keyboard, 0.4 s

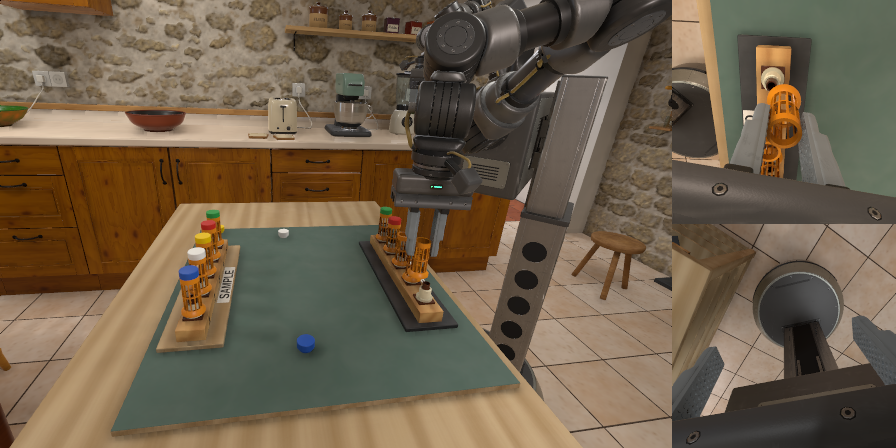R 280 78 1206, 0 100 0, 58 0 82, 110. L 148 240 499, 0 100 0, -100 0 1, 25. Base. Camera 1222, 2 38 92, 100 -5 0

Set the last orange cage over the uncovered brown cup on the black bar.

L> d13 f3 s6 x5
